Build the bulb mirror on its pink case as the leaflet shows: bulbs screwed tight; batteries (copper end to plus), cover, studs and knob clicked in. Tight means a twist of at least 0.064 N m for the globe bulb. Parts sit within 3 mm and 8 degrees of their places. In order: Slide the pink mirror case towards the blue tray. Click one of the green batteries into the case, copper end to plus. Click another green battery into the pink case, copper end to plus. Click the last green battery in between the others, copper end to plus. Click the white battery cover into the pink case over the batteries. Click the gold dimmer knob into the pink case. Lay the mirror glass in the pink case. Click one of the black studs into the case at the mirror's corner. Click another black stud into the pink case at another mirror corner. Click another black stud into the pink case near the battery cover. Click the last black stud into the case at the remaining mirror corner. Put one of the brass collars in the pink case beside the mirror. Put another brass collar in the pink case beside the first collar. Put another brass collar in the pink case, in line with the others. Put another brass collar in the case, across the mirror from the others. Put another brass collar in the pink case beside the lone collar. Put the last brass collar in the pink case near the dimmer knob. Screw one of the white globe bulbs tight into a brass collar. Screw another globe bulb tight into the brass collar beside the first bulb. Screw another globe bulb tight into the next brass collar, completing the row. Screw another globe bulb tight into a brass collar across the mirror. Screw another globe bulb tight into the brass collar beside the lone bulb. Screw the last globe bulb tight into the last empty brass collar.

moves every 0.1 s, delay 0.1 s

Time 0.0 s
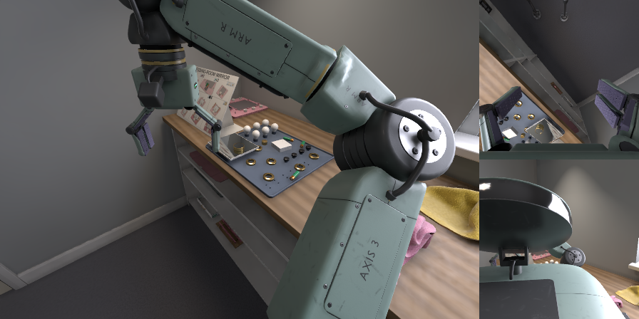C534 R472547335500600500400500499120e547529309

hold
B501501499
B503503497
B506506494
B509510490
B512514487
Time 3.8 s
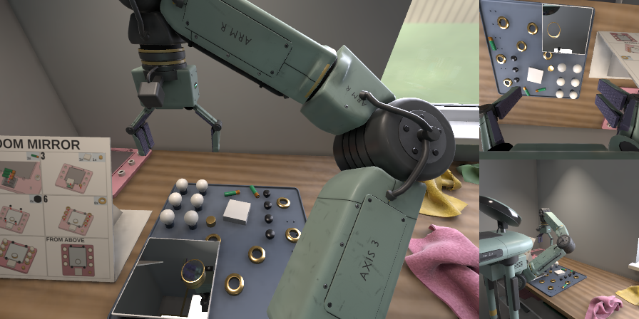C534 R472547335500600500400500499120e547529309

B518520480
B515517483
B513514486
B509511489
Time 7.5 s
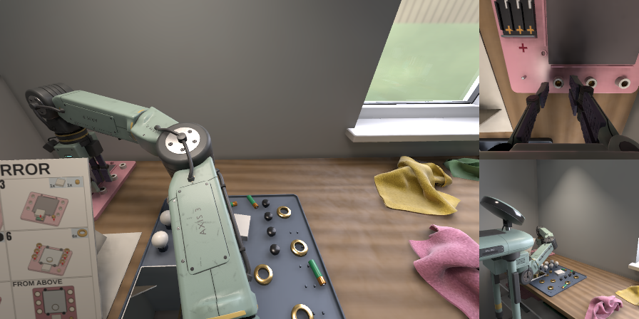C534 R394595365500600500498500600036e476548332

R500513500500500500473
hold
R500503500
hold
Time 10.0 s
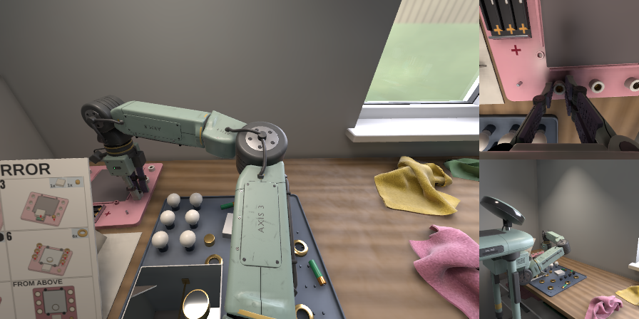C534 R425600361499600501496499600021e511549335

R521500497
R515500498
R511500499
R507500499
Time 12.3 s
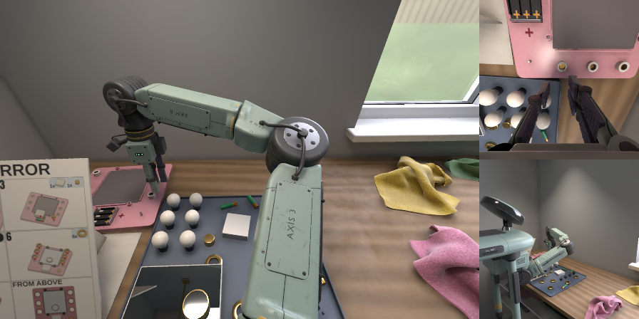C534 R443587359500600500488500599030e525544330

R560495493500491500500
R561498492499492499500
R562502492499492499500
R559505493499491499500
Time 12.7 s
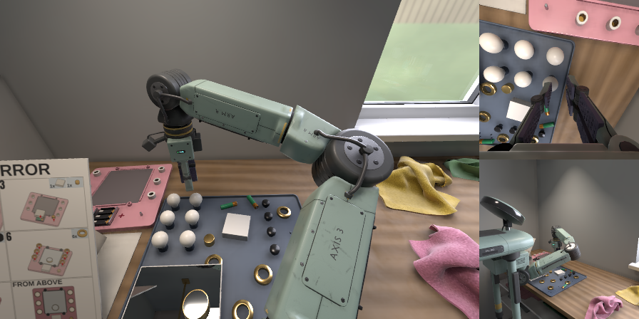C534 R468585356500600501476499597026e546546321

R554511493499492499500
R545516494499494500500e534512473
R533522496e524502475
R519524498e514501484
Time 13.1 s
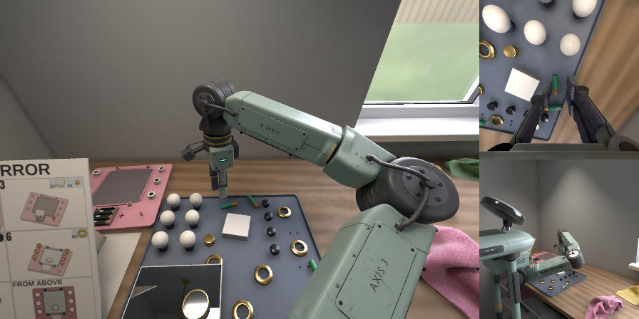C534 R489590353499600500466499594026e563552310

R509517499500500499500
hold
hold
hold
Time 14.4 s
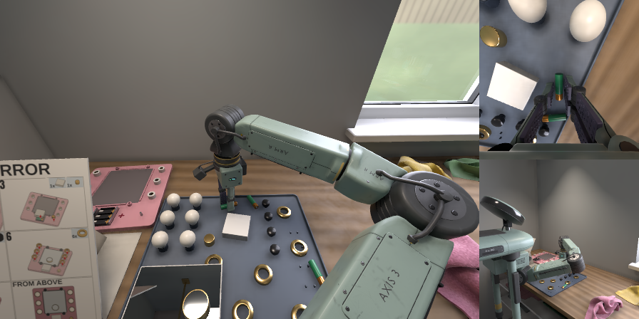C534 R493602353500600500466500594014e568556306

hold
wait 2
R500500500500500500490
hold
hold
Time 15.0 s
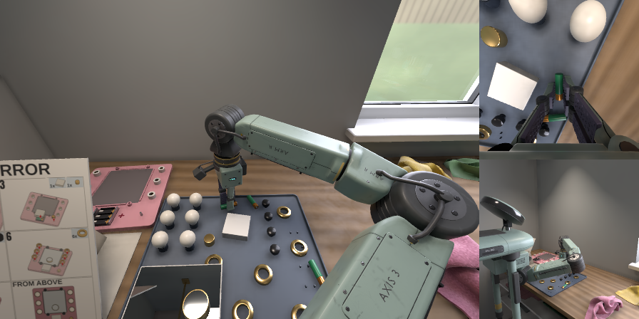C534 R493602353500600500466500594013e568556305

hold
hold
R499487500
R496472500500501500500
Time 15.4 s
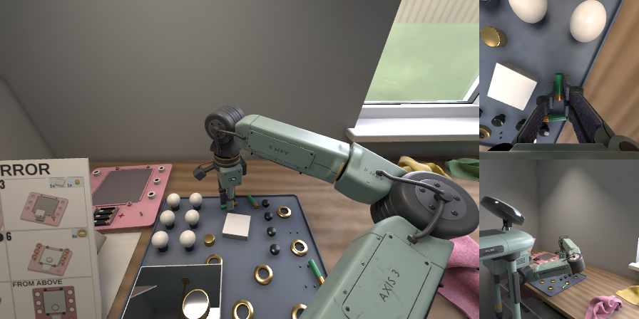C534 R493602353500600500466500594013e568556305

R485460499500503500500
R471458497500505500500
R455466496500505500500
R444477495500505500500
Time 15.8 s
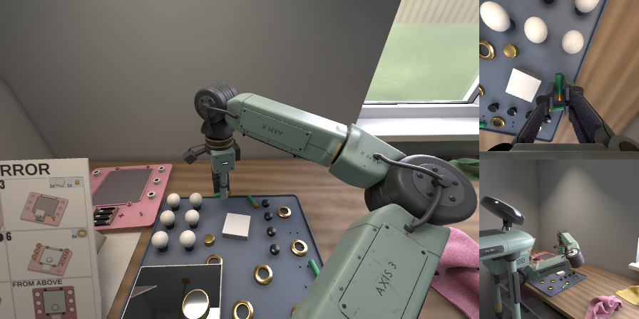C534 R487588352500600500470500595013e563547308

R439490495500505500500
R437496495500505500500e453492530
R437499495500505500500e452502532
R435501495500504501500e448501528
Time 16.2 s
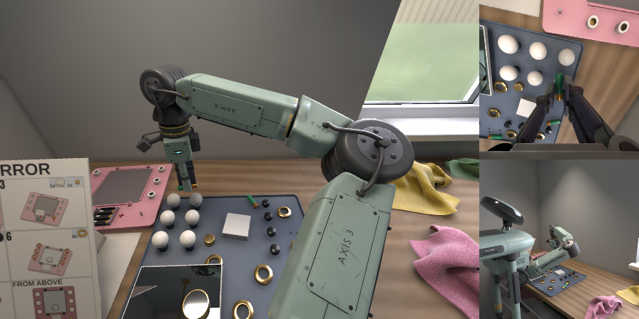C534 R459581350501600500478500598013e539540322

R438501494500504501500e449495519
R437500494501504501500e445502520
R437501495501505501500e443509520
R437505495500505501500e442508515
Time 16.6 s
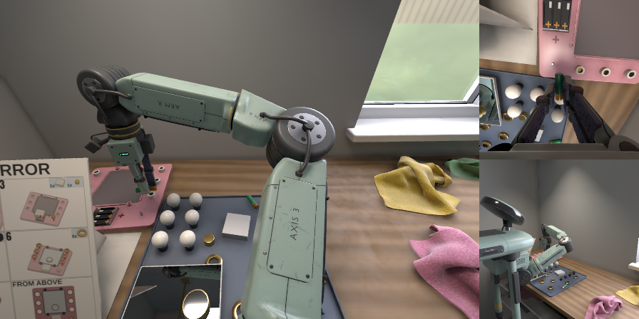C534 R436581348501600500483500599013e522540329

R444511495500504501500e449505508
R453515496501503501500
R468522498
R480525499
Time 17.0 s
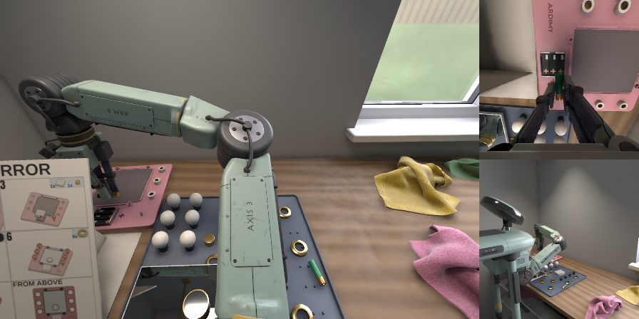C534 R411586345501600499489501599013e497543333

R491519500
hold
hold
hold
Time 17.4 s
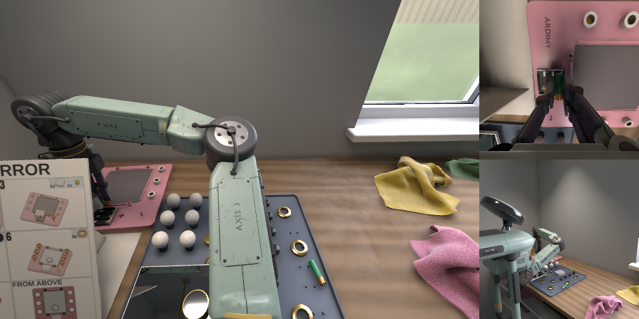C534 R407592345500600500489500599013e496545334

hold
R501505501
R502509501
R501510500
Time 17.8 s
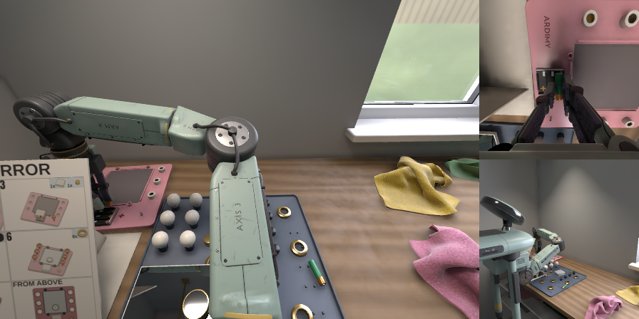C534 R408594346500600500489500599013e496546334

R500509499
R500508500
R500508500
hold
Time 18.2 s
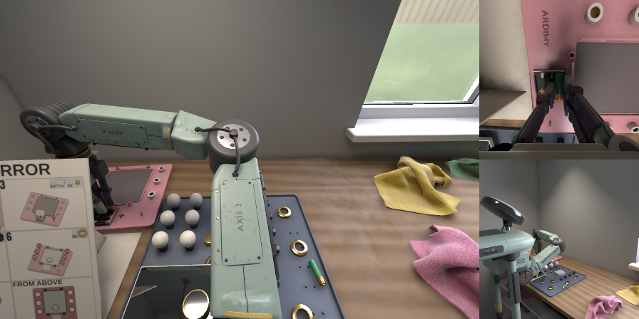C534 R408598345500600500489500599013e497548335

R500502500
hold
hold
R500500500
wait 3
R500500500500500500510
R500500500500500500506
hold
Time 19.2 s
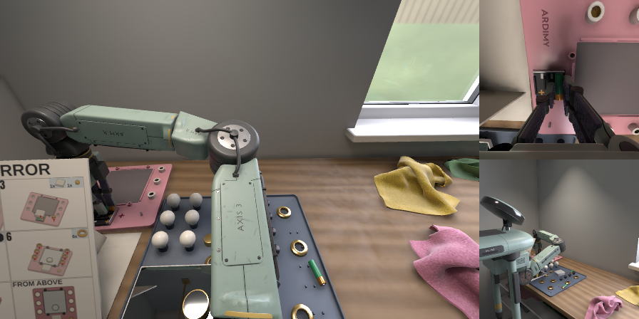C534 R408598345500600500490500599018e497548335

hold
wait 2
R500494500
R500489500500500500481
R500491500
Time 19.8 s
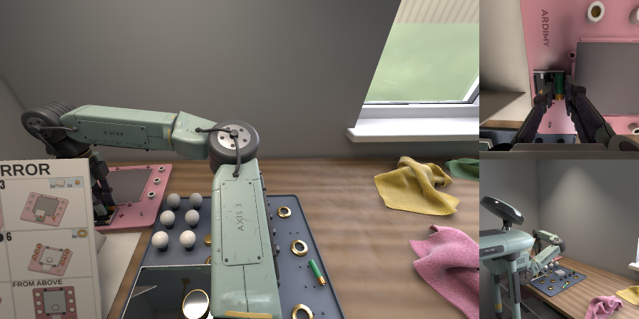C534 R408597345500600500490500599019e497548335

hold
hold
hold
hold
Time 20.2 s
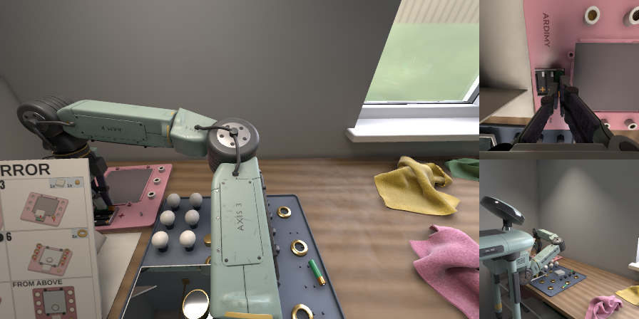C534 R408595345500600500489500599000e497547335

hold
R500504500
R500507500
R500509500
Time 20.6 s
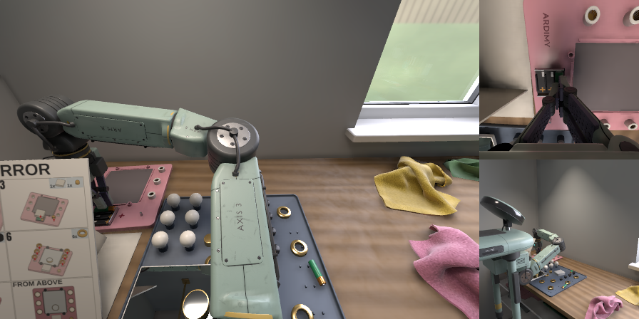C534 R408595345500600500489500599000e497547335

R500509500
R500508501
hold
R500506501500500499500
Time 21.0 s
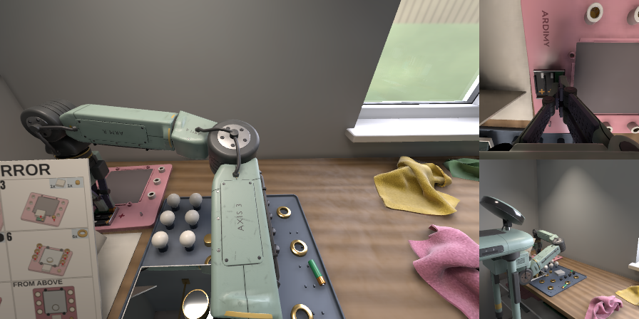C534 R407597346499600500490500599000e497548335

hold
R500504500
R501494501500496500500
R506482501500491500500
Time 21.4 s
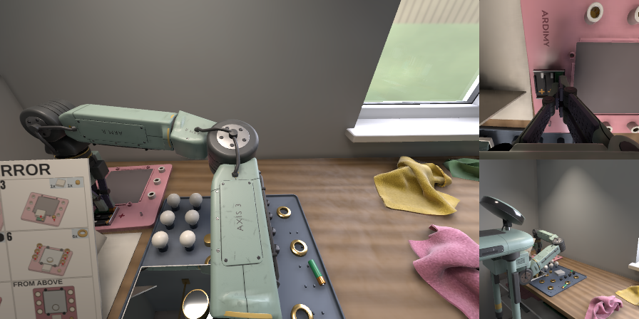C534 R407597346500600500490500599000e496548335

R521471503500481500500
R539470504500471500526
R554479506500465500500
R561489507500463500500
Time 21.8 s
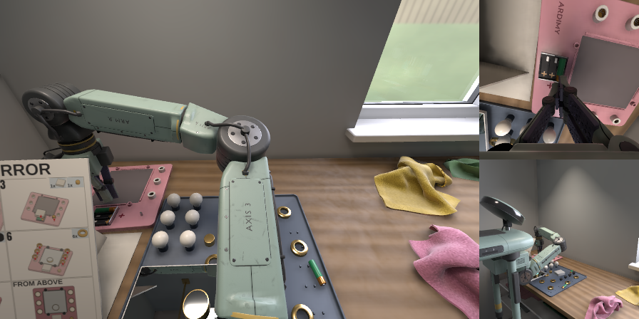C534 R418586347499600500459499591002e509545334

R564496507500464499500
R564499507500467499500
R563501507499469499500e554506484
R565501507499469499500e555502478
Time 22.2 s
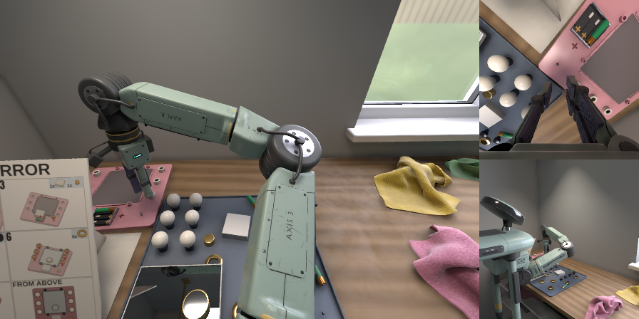C534 R441584349499600501424499565026e526550332

R565500507500469499500e553498472
R565500507500469499500e550497468
R565500507500468499500e545498467
R564500507499468499500e542498465
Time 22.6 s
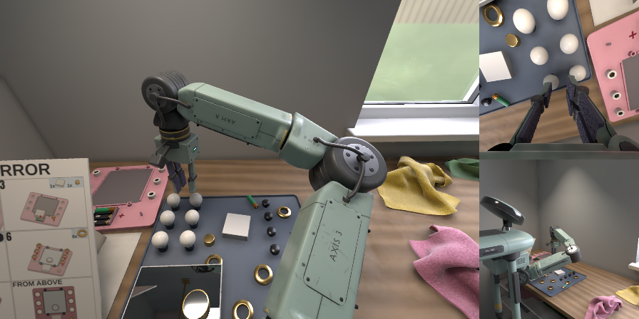C534 R468585352499600501403499526026e549550321

R563503507499467499500e538500464
R561505507500467499500e534502465
R557510506500469499500e530510470
R548515505500474499500e523506473
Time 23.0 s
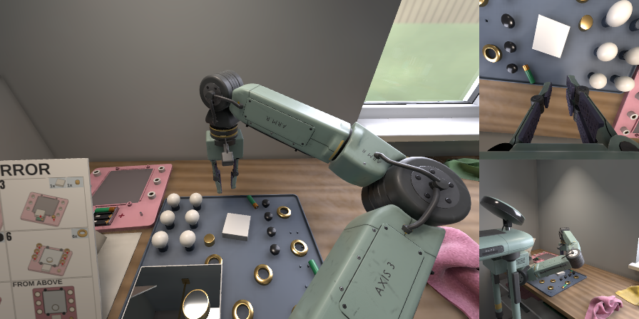C534 R494586355499600500402499479026e566551306

R534522504500484499500e517506479
R520523502
R508517501
hold
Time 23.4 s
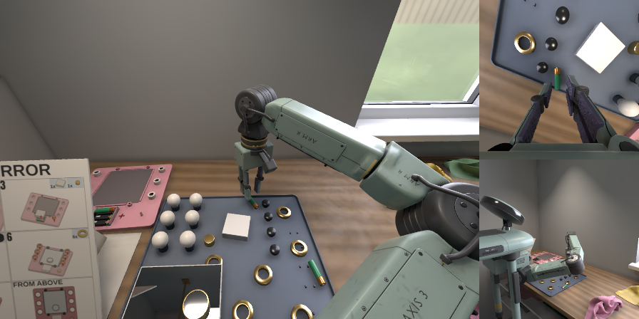C534 R509594357500600500410500456026e574555297

hold
R500499500
hold
hold
R500510500500499500500
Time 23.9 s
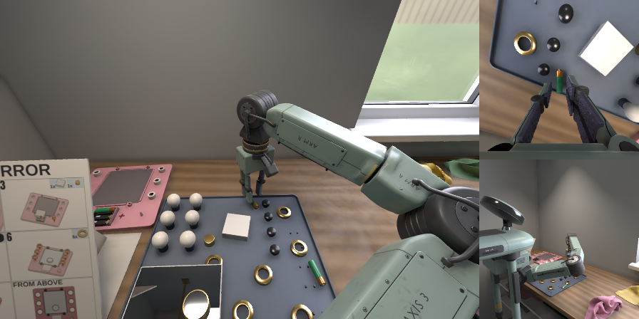C534 R510595357500600500410500456026e574556297

R500519499
R500519499
R500512499500500500482
R500506500
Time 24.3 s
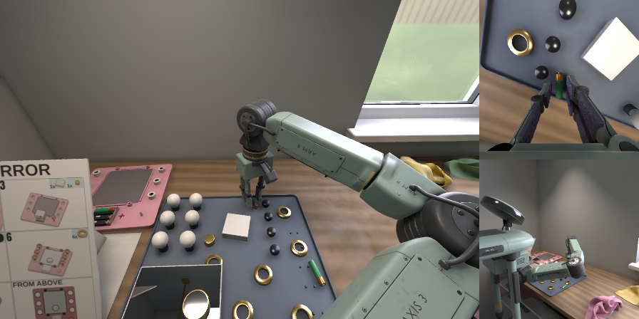C534 R510601357500600500411500455026e575559297

hold
hold
hold
hold
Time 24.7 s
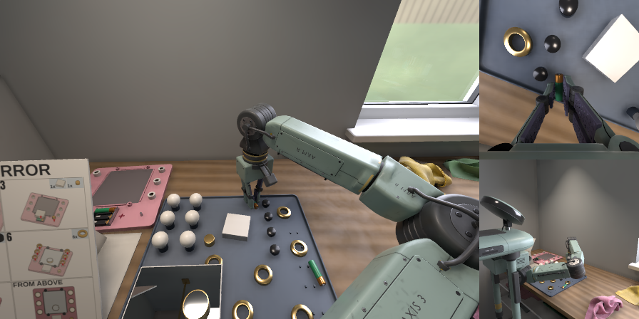C534 R510602357500600500411500455014e575559297

hold
hold
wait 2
R500490499
R499482497
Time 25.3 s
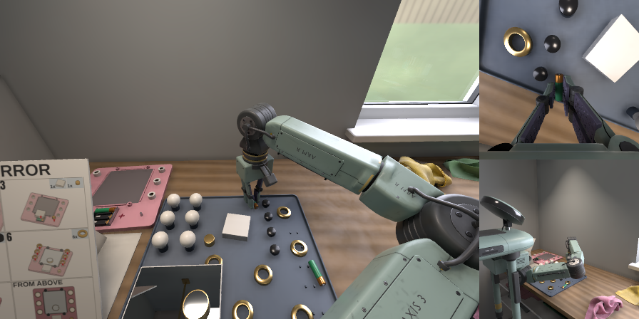C534 R510602357500600500411500455013e575559297

R495482489
R491490483
R492503485
R495514492
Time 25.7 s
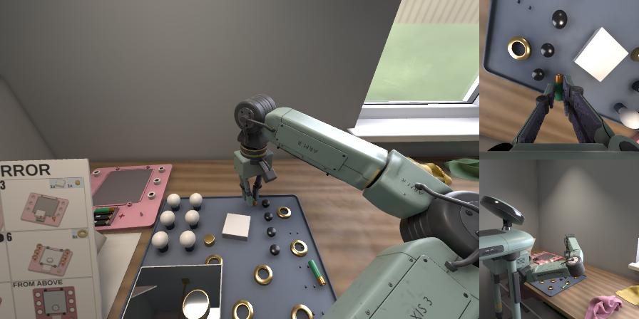C534 R508596353500600500411500455013e575556296

R498516497
R500510499
R500506500
R500505500
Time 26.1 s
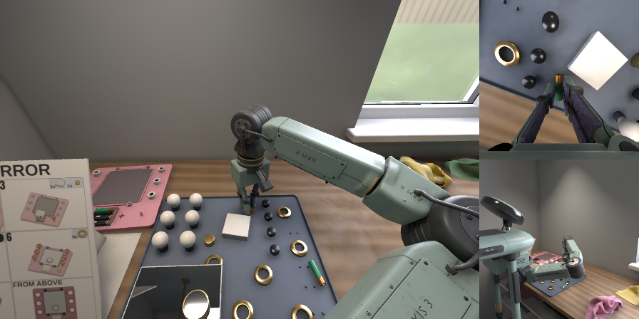C534 R507601350500600500411500455013e576558295

hold
hold
hold
R500500500500500500510
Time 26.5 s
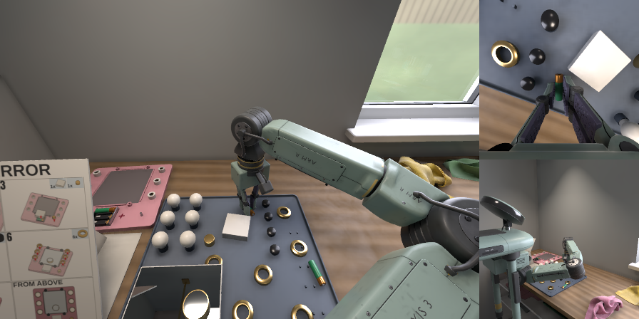C534 R507603350500600500411500455013e576559295

R500500500500500500506
hold
hold
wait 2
R500494500500513500500
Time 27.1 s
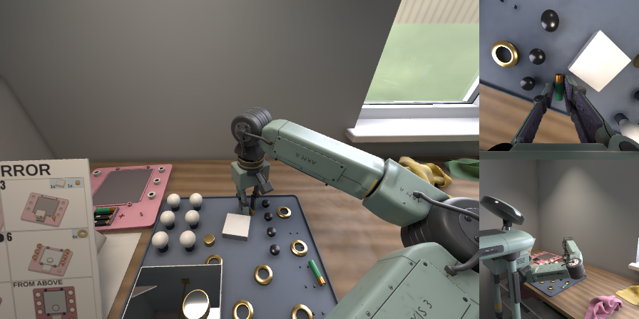C534 R507603350500600500411500455020e576559295

R500489500500527500500e497482495
R500489500500539500500e497477492
R500492500500546500500e496476491
R500493500500550500500
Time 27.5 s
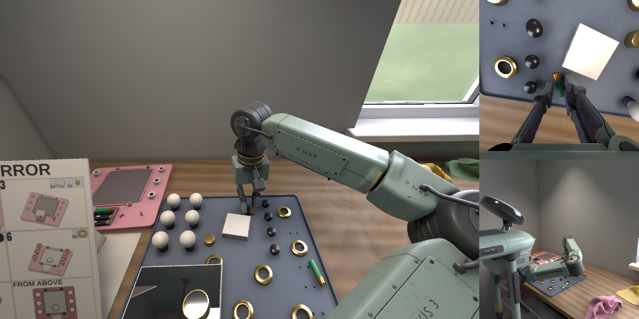C534 R507599350500600500401500487020e575553294

R500492500500551500500
R500492500500551500500e498491496
R500493500500550500500e500498499
R500494501500551501500e501503501
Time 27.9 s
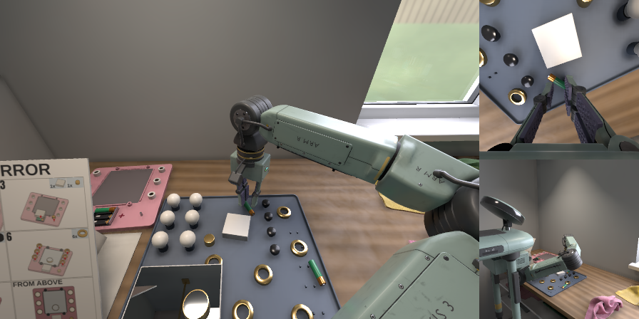C534 R507596350500600500417500555019e574545291

R500493500500550500500e499495498
R500494500500552500500e499498500
R500494500500551500500e499496499
R500495500500550500500e499499500
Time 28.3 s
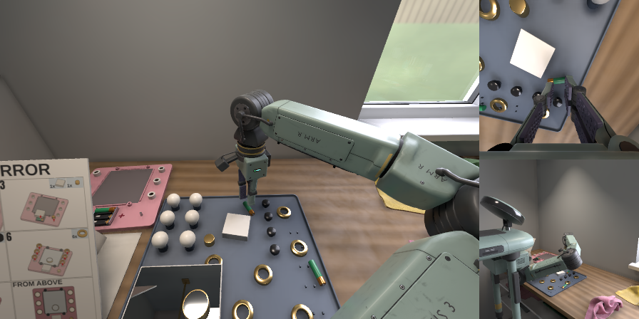C534 R507593351500600500476500597019e573544291

R500494500500551500500e500501501
R500495500500550500500e500500500
R500495500500550500500e499498500
R500493500500549500500e498496499
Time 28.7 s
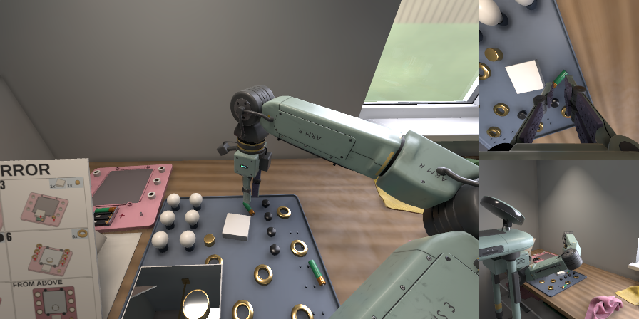C534 R507591350500600500546500589019e573544291

R500494500500544500507e498497500
R501508500500529500500e501502500
R500522500500512500500e504509502
R500519500
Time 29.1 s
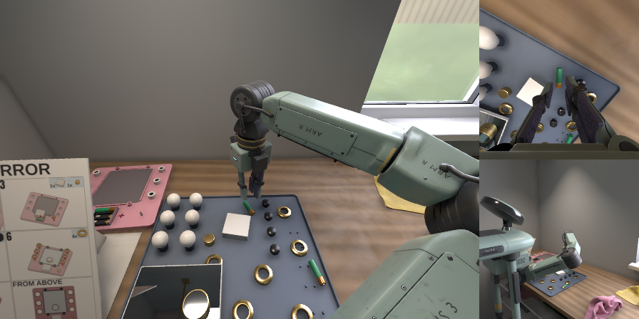C534 R507592351500600500589500546027e573544291

hold
R500501499500500500500
R500500500
hold
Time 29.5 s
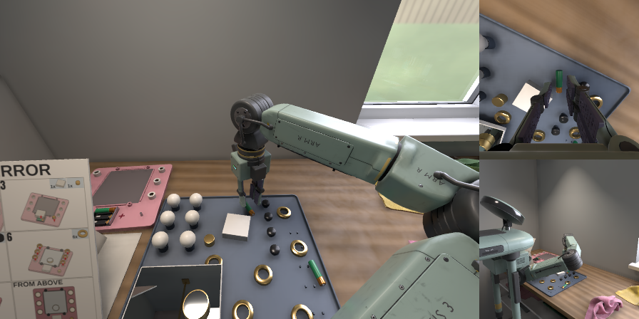C534 R507595350500600500589500545027e574545291

hold
hold
R500510500
R501519500
R501519500
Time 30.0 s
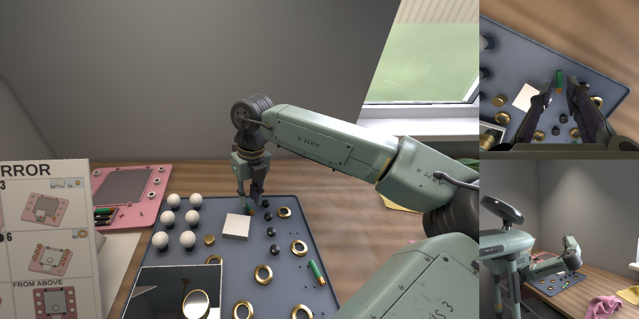C534 R507597350500600500589500545027e574546291

R500512500500501500482
hold
R500502500500500500500
hold
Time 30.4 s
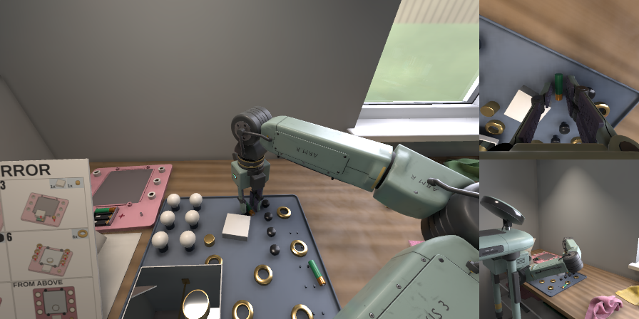C534 R507602351500600500590500544019e575548291

R500500500
hold
hold
hold
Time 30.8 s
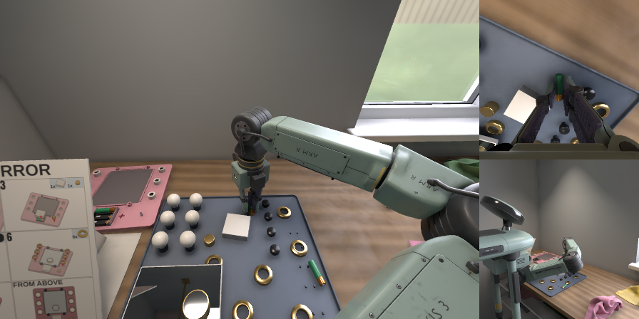C534 R507602351500600500589500545013e575548291

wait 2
R499487500500497500500
R495473500500493500500
R481464502500487500500
R465464503500481500500
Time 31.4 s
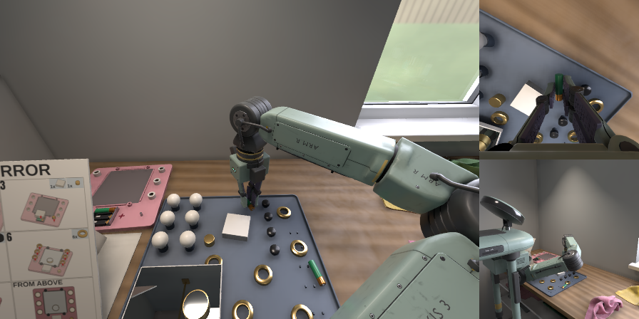C534 R505595351500600500586500551013e574546291

R451472504500478499500
R442483504500477500500
R438494504500479500500
R437498505500481500500
